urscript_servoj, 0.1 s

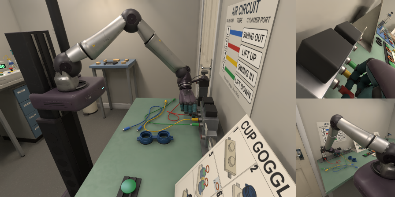R joints -28 62 -10 75 -45 61 133, 621 57 39, 9 -18 -98, 16 -97 20, 0, tips 17 37 105, 18 58 107, 7 45 63, -10 43 56, -22 42 51. Torso joints 756. Base. Camera 585 -603 454, -23 87 -43, 97 22 -7
servoj([-0.4875, 1.0895, -0.1814, 1.3159, -0.7844, 1.0685, 2.3141])
rq_move(255)
set_thumb([0.017, 0.037, 0.105])
set_index([0.018, 0.058, 0.107])
set_middle([0.007, 0.045, 0.063])
set_ring([-0.010, 0.043, 0.056])
set_little([-0.022, 0.042, 0.051])
set_torso([0.756])
set_base([0.000, 0.000, 0.0000])

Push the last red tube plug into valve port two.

servoj([-0.4801, 1.1049, -0.1783, 1.2784, -0.7788, 1.0821, 2.2974])
set_thumb([0.021, 0.051, 0.098])
set_index([0.022, 0.045, 0.099])
set_ring([-0.010, 0.042, 0.056])
set_little([-0.021, 0.041, 0.052])
set_base([0.000, 0.000, -0.0002])
